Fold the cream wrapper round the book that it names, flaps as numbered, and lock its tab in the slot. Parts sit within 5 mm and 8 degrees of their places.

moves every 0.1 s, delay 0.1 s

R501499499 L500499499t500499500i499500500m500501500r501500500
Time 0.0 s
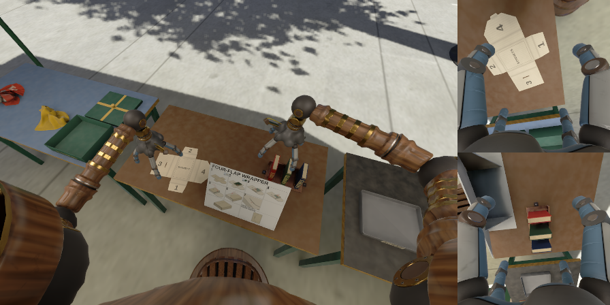C557 R564689379496600505595502533196t500390679i609500679m500609679r391500679e640611302 L411708380502600502517501401195t500610679i610500679m500390679r390500679e371646282

R501499499500499500500t500506500i494500500m500494500r506500500 L501499499t500494500i494500500m500506500r506500500
R501499499500498500500t500512500i489500500m500489500r511500500 L503499500501500500500t500488500i488500500m500512500r512500500
R501498499501495501500t500511500i489500500m500489500r511500500 L506500503502500499500t500489500i488500500m500512500r512500500
R502497499501492502500t500503501i496500501m500496501r504500501 L509500506502499499500t500491500i489500500m500511500r511500500
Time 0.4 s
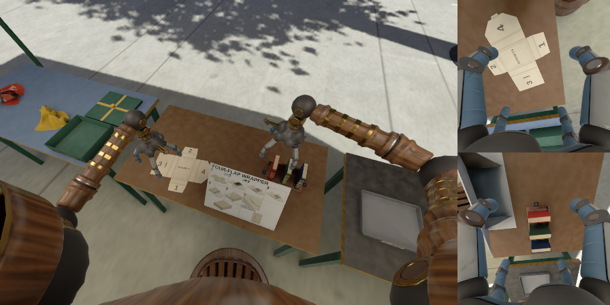C557 R564689380496600506593502536178t500401679i599500679m500599679r401500679e641610301 L412708381503600503517502402177t500599679i598500679m500402679r402500679e372647282

R503496499501488502500t500511502i481500503m500481503r519500503 L513500508503499498500t500494500i489500500m500511500r511500500
R504495500502485502500t500499499i498500499m500498499r502500499 L517501511505500497500t500495500i489500500m500511500r511500500
R503495500502484502500t500499498e505492499 L518501512505499497500t500495500i489500500m500511500r511500500
R504495500502483502500t500500499i499500499m500499499r501500499e506491499 L518501512505499498500t500493500i496500500m500504500r504500500
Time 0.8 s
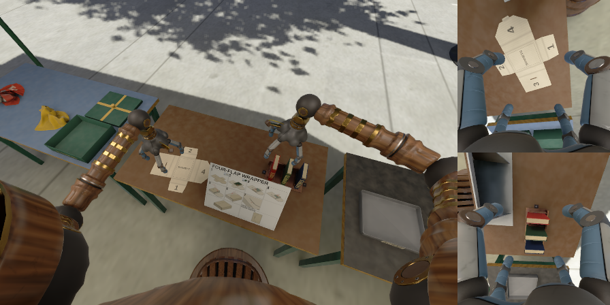C557 R565687380492599507583503555170t500403679i593500680m500593680r407500680e643608300 L419709386506599508519507402157t500591679i585500679m500415679r415500679e375649284

R504495500503483502500t500516501i478500501m500478501r522500501e506492498 L518501513505499498500t500492500i496500500m500504500r504500500
R503495500503483502500t500501500i502500500m500502500r498500500 L518501513506499497500t500502500r502500500
R503494500503483503500i509500499m500509499r491500499 L518501512506499497500t500495501i484500500m500516500r516500500
R503494499503483503500 L518501512505500497500t500499500i499500500m500501500r501500500
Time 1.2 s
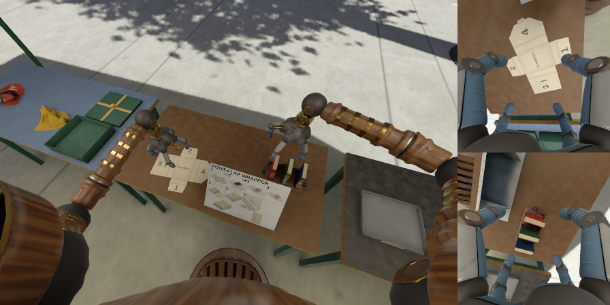C557 R566685380486599508565503576163t500407679i590500680m500590680r410500680e646605298 L427710392510598516521513403147t500587680i579500679m500421679r421500679e379651285

R504494500504484502500 L518500513505500497500t500494500i497500500m500503500r503500500
R504494500504484502500e504493499 L518501513506499497500t500498499i507500500m500493500r493500500e508502507
R503495500504483502500 L519502512506499497500
R503495500504483502500 L518501512505499497500
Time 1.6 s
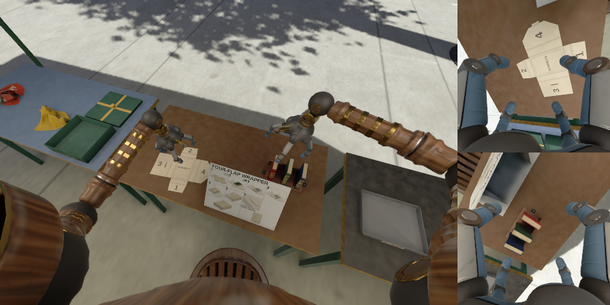C557 R567683381481598510543500590171t500405679i595500679m500595679r405500679e648602295 L435711399514596523522520404142t500582679i580500679m500420679r420500679e382652287

R503494500504484502500 L517501512505499497500
R503494500504484502500 L517501513505499497500
R503495500504484502500 L518501513505499497500
R503495500505484501500e503495499 L518501512506500497500
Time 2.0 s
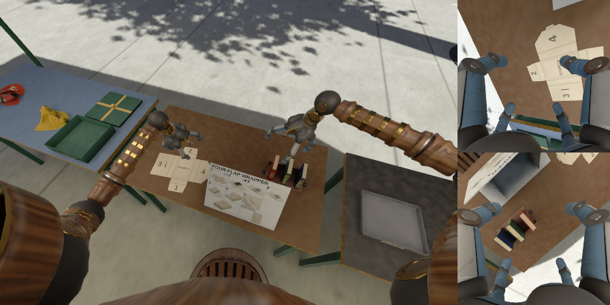C557 R568681382476597510519495598171t500405679i595500679m500595679r405500679e650602293 L443711406518594529525525406143t500582679i581500679m500419679r419500679e387654290

R503494500506484501500e503494499 L517501512506499497500
R503494500506484502500e503497497 L517501513505499497500
R503495500505484502500 L518501513505499497500
R503495500505484501500 L518501512506499497500
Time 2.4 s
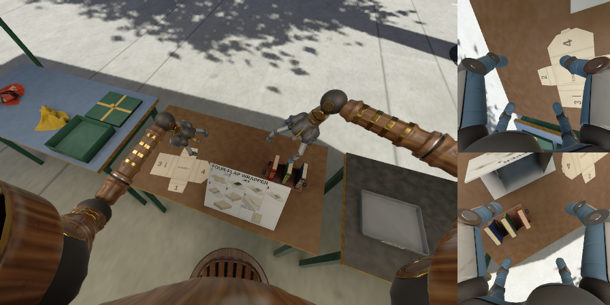C557 R570679382471595511494486599171t500405679i595500679m500595679r405500679e652599291 L451712412522591536527530409143t500582679i581500679m500419679r419500679e391656292

R503494500506484501500 L518501512506500497500e508500506
R502494500506484502500 L518501512505500496500e507499508
R502495500506486502500 L515501511504499497500
R502497499505489501500 L512501509504499498500
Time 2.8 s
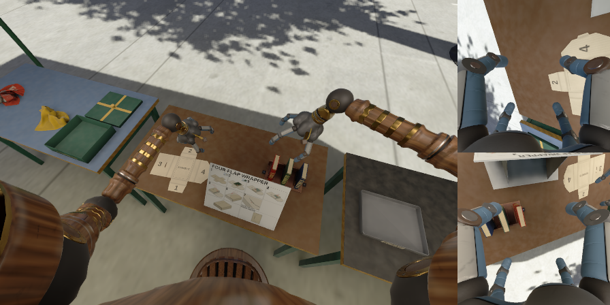C557 R571677383466593513471477593171t500405679i595500679m500595679r405500679e654599288 L459713418525587543529535411143t500582679i581500679m500419679r419500679e394656294

R501497499503492500500 L508500506503500498500
R500498499502495500500 L505500503502500498500
R499498499501497500500
R499499499 L500499499501500500500
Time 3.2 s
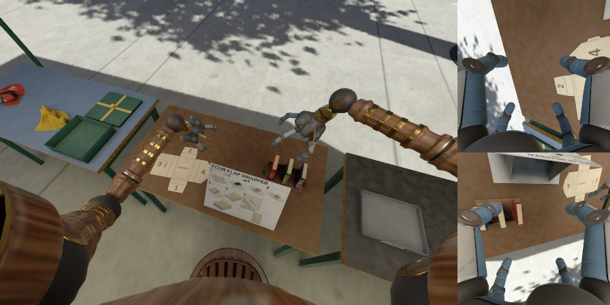C557 R571676383465593513463474589171t500405679i595500679m500595679r405500679e654599287 L462713420527585545530537412143t500582679i581500679m500419679r419500679e396657295

L499499499
hold
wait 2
R499499498
R499498497 L499499497
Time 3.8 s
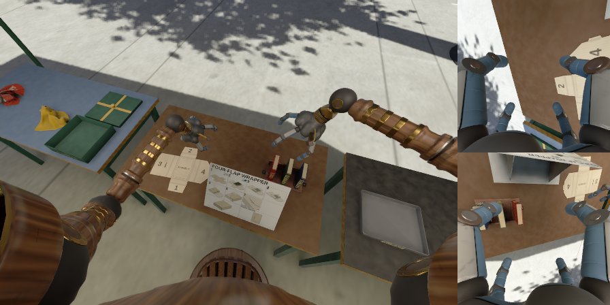C557 R571676383465593512463474589171t500405679i595500679m500595679r405500679e654599287 L462713420527585546530537412143t500582679i581500679m500419679r419500679e396657294

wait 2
R499499499
hold
R499500499
R499503499e499503503 L499503499e499502504
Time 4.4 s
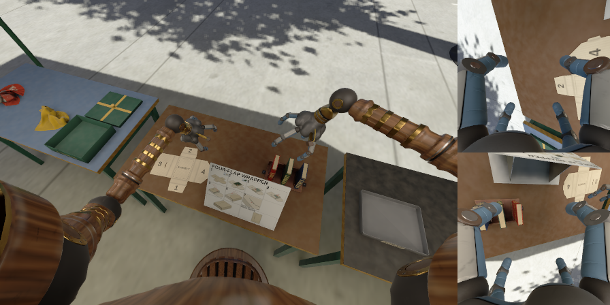C557 R571676383465593512463474589171t500405679i595500679m500595679r405500679e654599287 L462713420527585546530537412143t500582679i581500679m500419679r419500679e396657294

R499509499e499509503 L499510499e499508504
R499516499e499517503 L499516499e500515504
R499522499e498522502 L500521499e501519503
R499525499e498524502 L500525499e502521502
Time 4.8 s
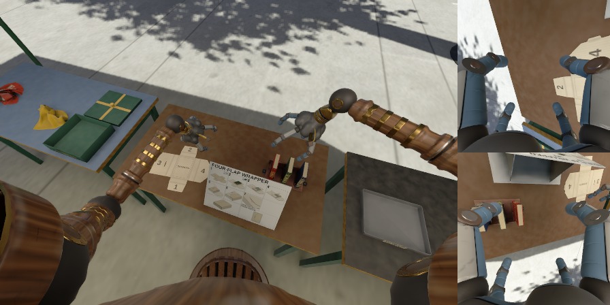C557 R571676383465593512463474589171t500405679i595500679m500595679r405500679e654601288 L462714420527585546530537412143t500582679i581500679m500419679r419500679e396658294

R499523499e498523502 L499524499e502520502
R499519498e499521502 L499519498e500519503
R499518498e499521502 L499518498e500519504
R499519499e499521502 L499519498e500519504
